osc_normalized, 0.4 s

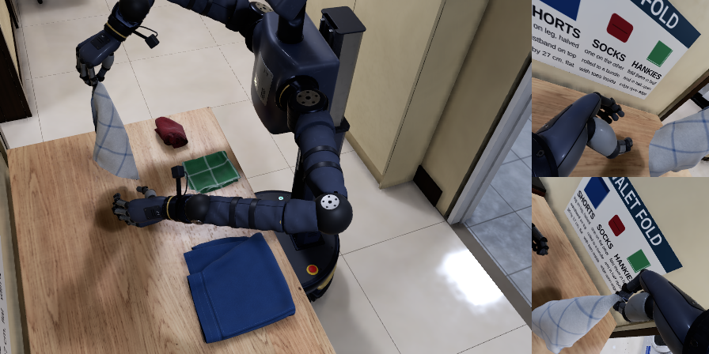R 588 30 1198, 23 -10 -97, 86 49 15, 0, tips 16 45 123, 23 52 126, 8 49 126, -13 47 122, -27 48 109. L 558 262 1011, 26 -87 -41, -96 -28 0, 42, tips 15 -19 124, 21 -75 125, 4 -75 125, -12 -76 122, -28 -78 109. Base. Camera 552 1165 2046, -25 -62 -74, -95 31 6

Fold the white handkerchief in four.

[-0.046, 0.038, -0.002, -0.046, -0.072, 0.415, 1.00, 0.000, 0.000, 0.000, 0.000, 0.000, 0.000, 0.000, 0.000, 0.000, 0.000, 0.000, 0.000, 0.000, 0.000, 0.000, 0.000, 0.000, 0.000, 0.000, 0.000, 0.000, 0.14, 0.000, 0.000, 0.000, 0.000, 0.000, 0.000, 0.000, 0.000, 0.000, 0.000, 0.000, 0.000, 0.000, 0.000, 0.000, 0.000, 0.000, 0.000]
